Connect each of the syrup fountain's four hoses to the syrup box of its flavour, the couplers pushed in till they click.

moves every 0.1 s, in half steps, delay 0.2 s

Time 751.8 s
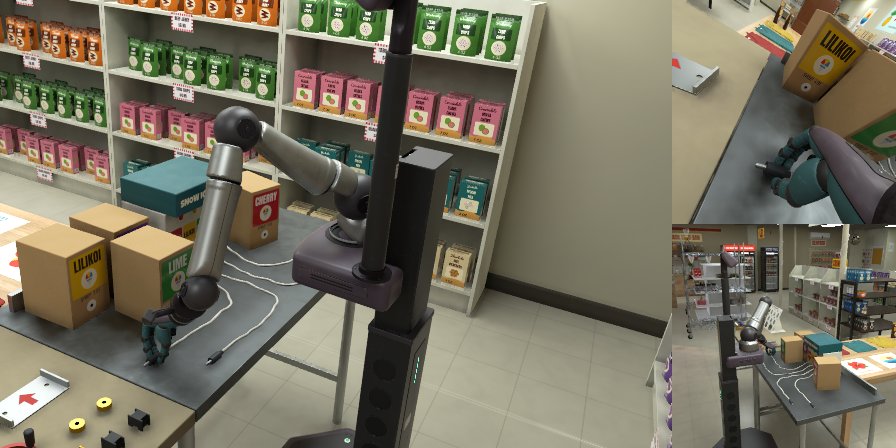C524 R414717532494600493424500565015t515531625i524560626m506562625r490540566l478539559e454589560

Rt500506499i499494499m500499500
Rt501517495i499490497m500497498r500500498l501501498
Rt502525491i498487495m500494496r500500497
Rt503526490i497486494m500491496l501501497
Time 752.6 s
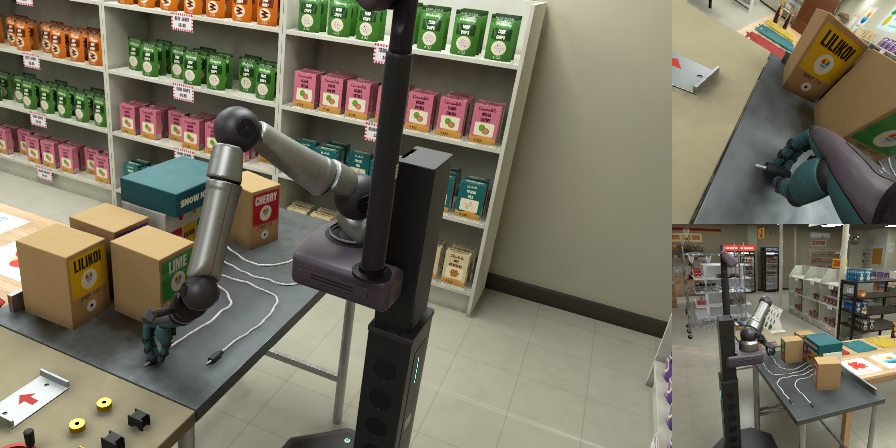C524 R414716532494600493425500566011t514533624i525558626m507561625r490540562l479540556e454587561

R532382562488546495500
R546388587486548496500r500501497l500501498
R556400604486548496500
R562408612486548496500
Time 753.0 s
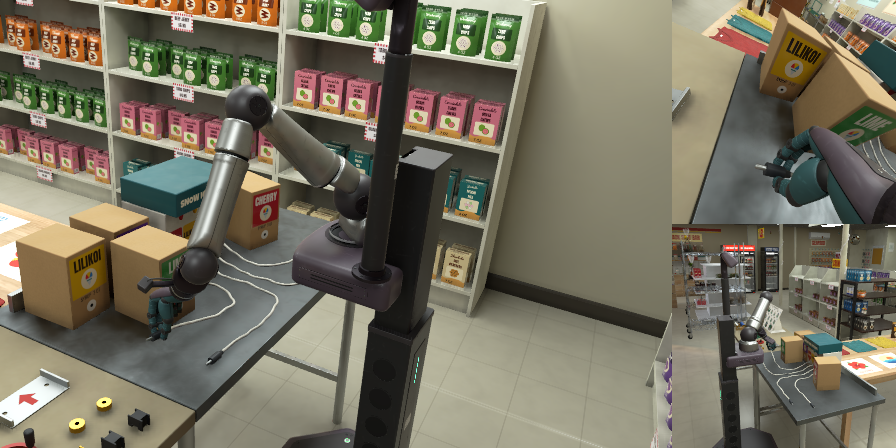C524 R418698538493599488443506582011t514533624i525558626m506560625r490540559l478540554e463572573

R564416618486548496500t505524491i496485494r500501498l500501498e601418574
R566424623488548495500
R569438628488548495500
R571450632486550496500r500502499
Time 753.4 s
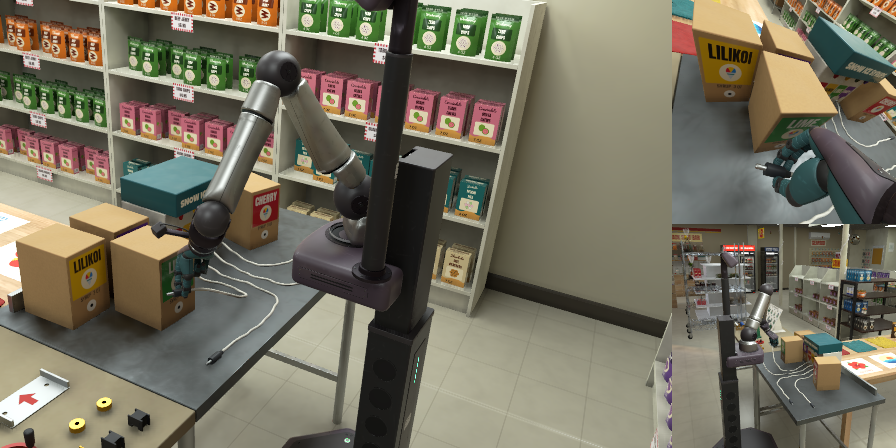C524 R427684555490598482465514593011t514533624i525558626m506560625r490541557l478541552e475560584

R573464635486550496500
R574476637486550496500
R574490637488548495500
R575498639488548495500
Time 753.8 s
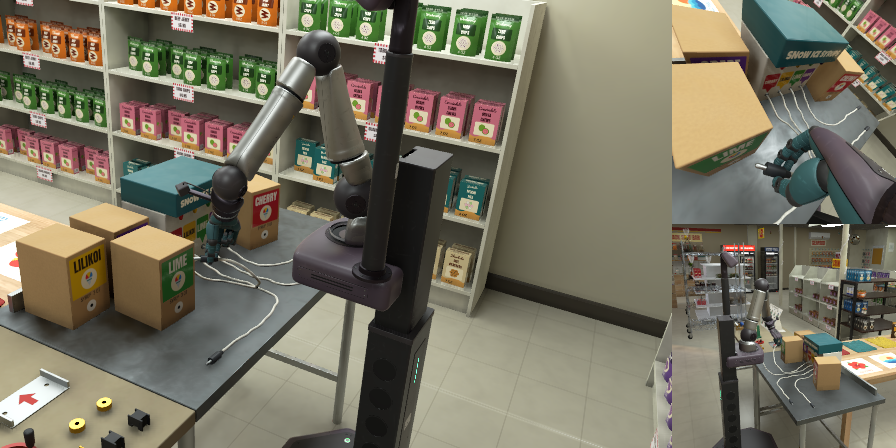C524 R440674581486596477499523597011t514533624i524558626m506560625r490543555l478542551e501548594

R575508639488546495500
R574516637486548496500
R573528635486548496500
R572540634488548495500
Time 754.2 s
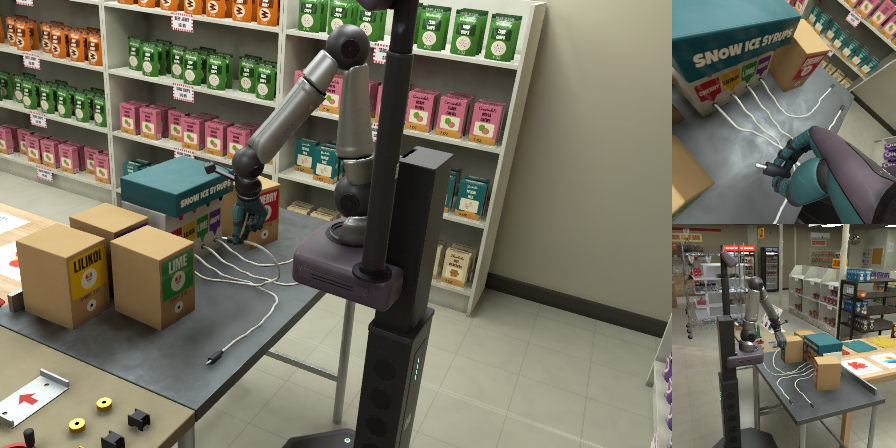C524 R453674606481595474528531591011t515533624i524558626m506560625r490543555l478542551e512546596

R570550630489548497500
R568560627489548497500
R565566622489546497500
R563570616489542497500e446538596
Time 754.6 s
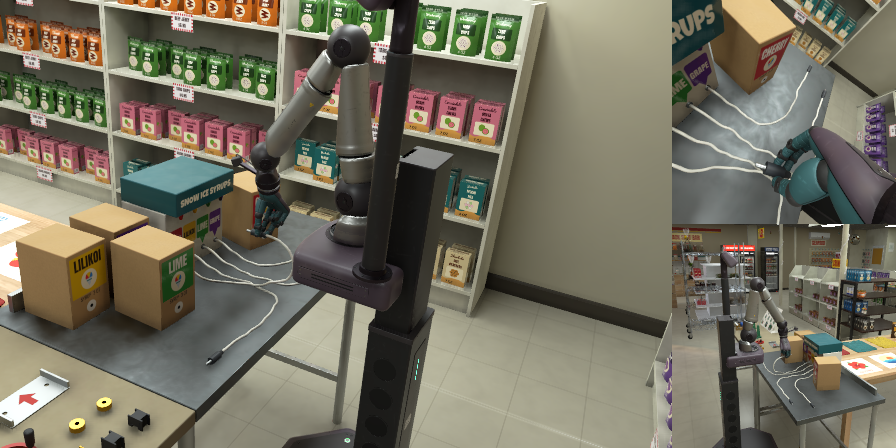C524 R465681629475593472553537576011t515533624i524558626m506559624r490543555l478542551e507548605

R558572608492534498500e454544599
R553572599494526497500e470550606
R546572587496518497500e480554603
R539572579499510498500
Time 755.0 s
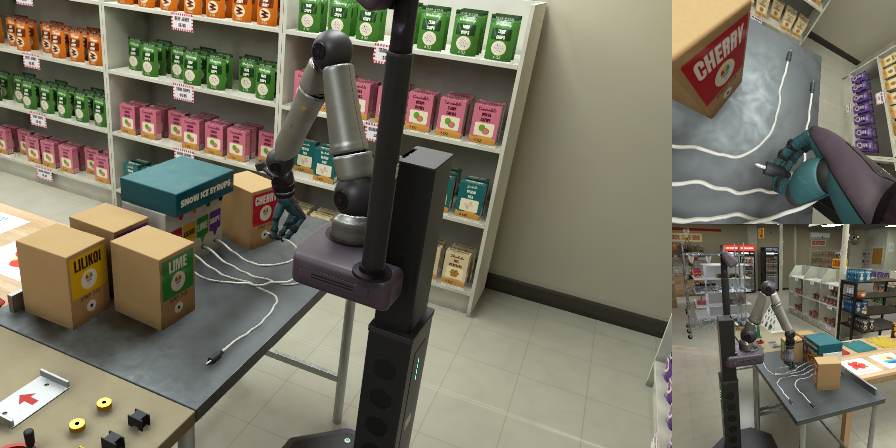C524 R474692648470591473569541559011t515533624i524558626m506559624r490543555l478542551e500554618

R530566566
R524552551502502499500t502525491
R516534532
R509516516
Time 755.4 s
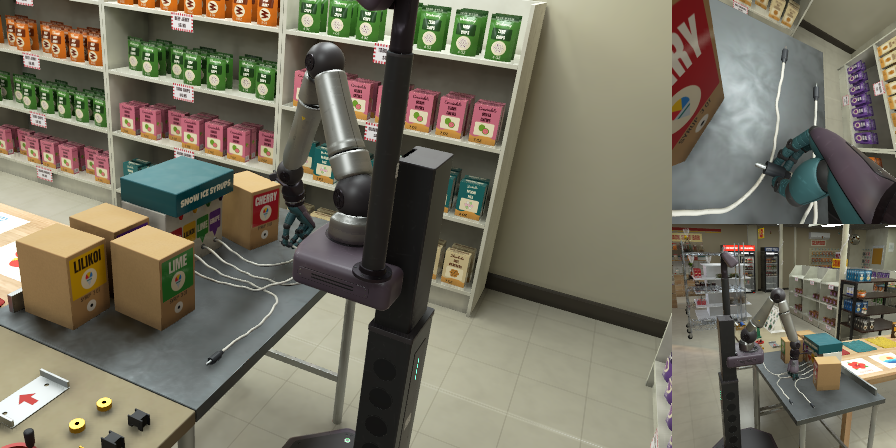C524 R482706664469591473574541553011t515533624i524558626m506559624r490543555l478542551e496565638

hold
R502500499
hold
hold
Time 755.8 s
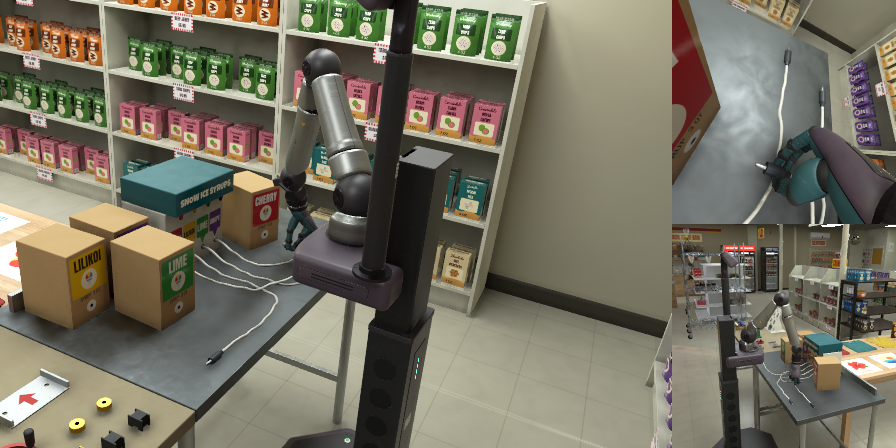C524 R483710667469591474575541552011t515533624i524558626m506560625r490543555l478542551e496567640

hold
hold
R501500497
hold
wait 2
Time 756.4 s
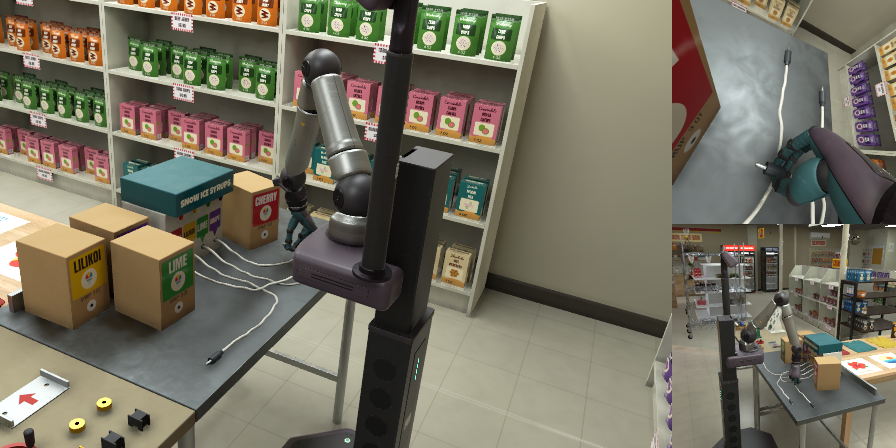C524 R483710667469591474575541552011t515533624i524558626m506560625r490543555l478542551e495567640

R486498517
R467498535499498503500
R448498554
R442498560499498503500
R441498558e508528535
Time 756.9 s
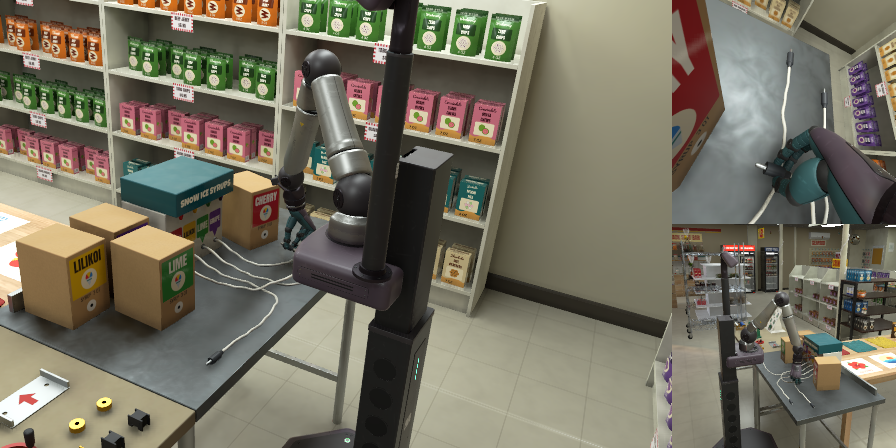C524 R481710669468591474575541553011t515533624i524558626m506560625r490543555l478542551e496568642

R447498548
R462498535
R475498521
R487498510
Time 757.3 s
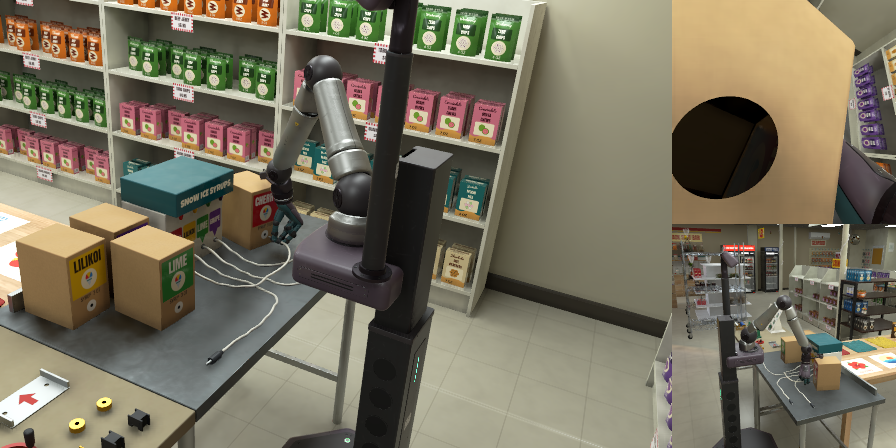C524 R469710681468591473574542553011t515533624i524558626m506560625r490543555l478542551e497574648

hold
hold
hold
R492498502502498503500t504529488i497482494m500488495
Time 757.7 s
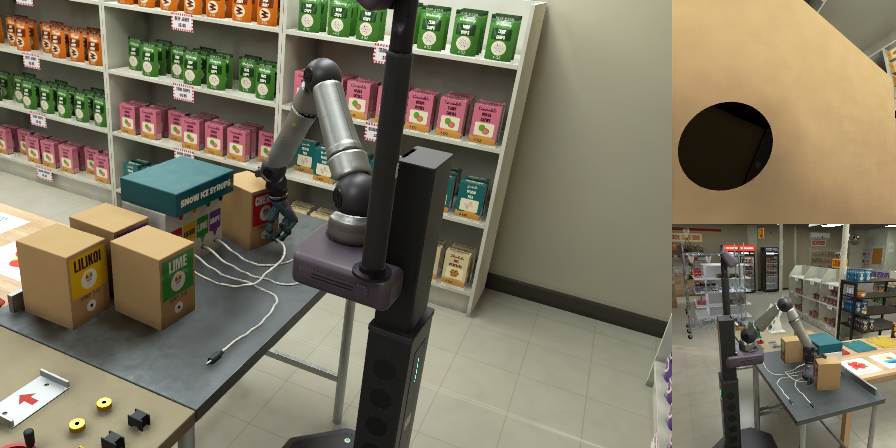C524 R467709682468591473574542553011t514533624i524559626m506560625r490543555l478542551e496574649

R480496509506498506500t504530487i497482493m500488494
R445496540510500513500t504530487m499487494
R412496568513500516500t504530487i495480492
R415496566m499485493
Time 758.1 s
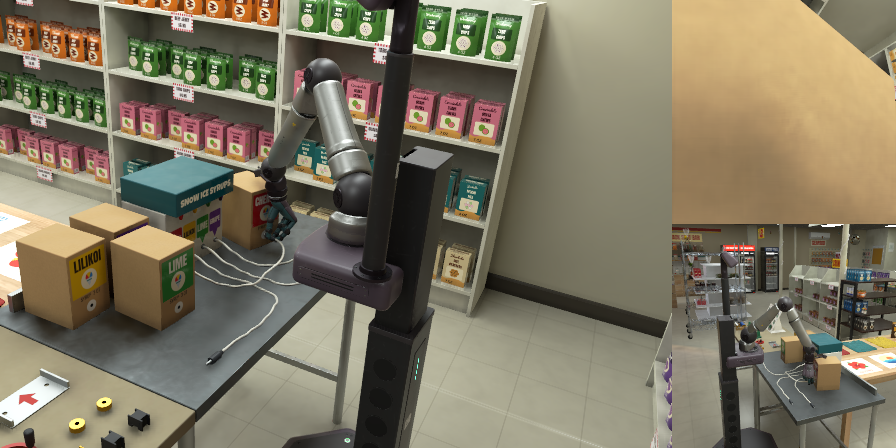C524 R465710684466590474573543554010t513535624i526559627m506561625r490543555l478542551e496575649

R439496543508498510500t511529488
hold
R497496502
hold
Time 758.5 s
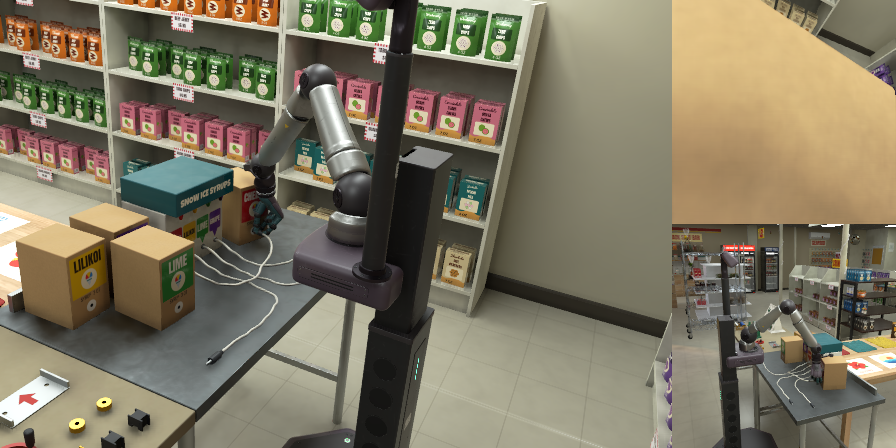C524 R454710692461589478570544556011t508535623i528558627m506562626r490543555l478542551e494579652

hold
R502498499t506520494i495488496m500489496
R503498498t501505499i499497499m500497499
R504498495t500499500i500502500m500502500
R506498494t500497500i501504500m499504500
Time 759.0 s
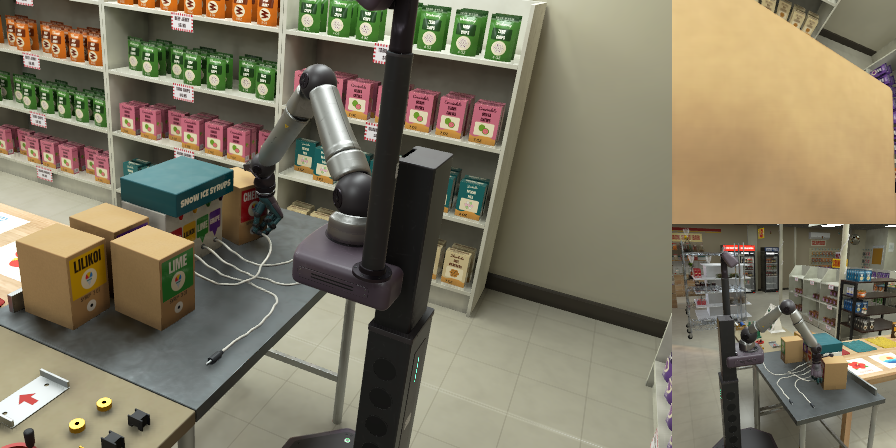C524 R453709693460589478570545556012t508534624i527559627m506562626r490543555l478542551e494579652

Rt501494499i500508499m500506499r500499501l500500501
Rt504489500i498513498m500510499r500498504l500498504
R505500497t505492501i498508499m501505500l500499503
R507498496503500501500t505496501i497503500m500501500r500498506l501498505
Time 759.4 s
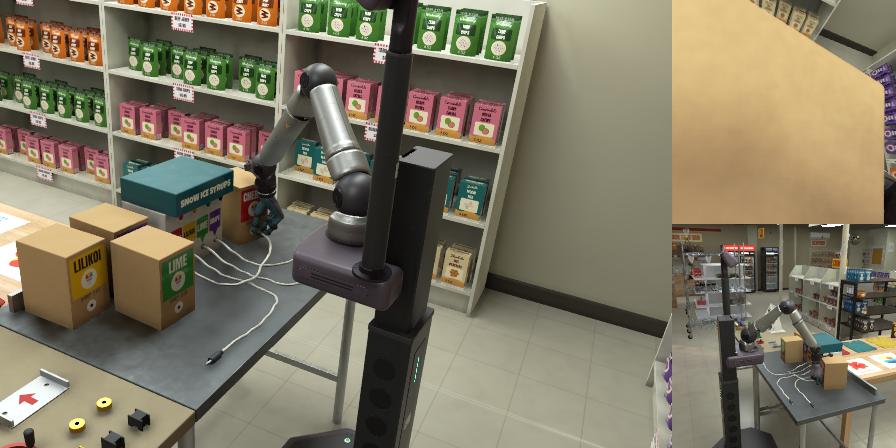C524 R454709692460589479570545556026t509527624i527567626m506569625r490542557l478541552e494578651

R513488490507498508500m500498500r500500504l501500503e501480481
R523474483512496514500t502501500m500498500r500500503l500500503
R534460474517494523500i499499500r500500502l500500502
R539454471521492525500r500500502
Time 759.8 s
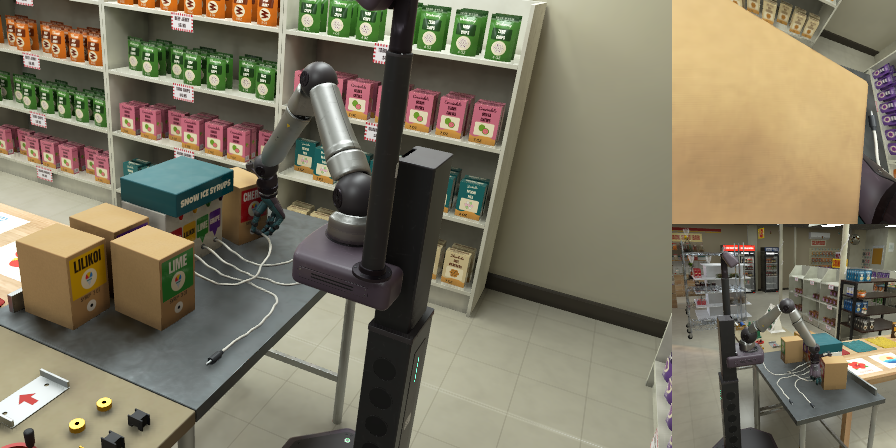C524 R456708691457588481567545558032t514523624i525570626m506570625r490541563l478540557e495575649

R536460473518494524500r500500502l501500501
R525472479514496517500r500500502l501500501
R514484488508498510500
Rl500499501
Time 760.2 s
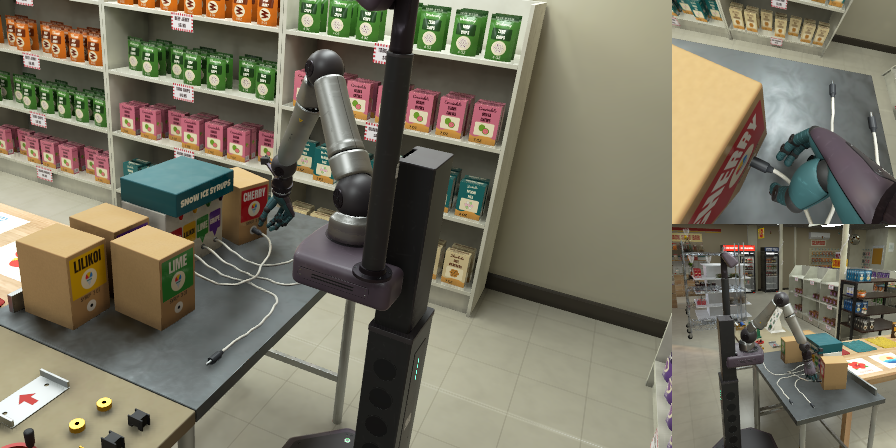C524 R461701687446583489559547566031t515524624i524570626m506570626r490541565l479540558e497566640

hold
hold
R510480481502498499500
R514458460504496495500
R498442426507494492500
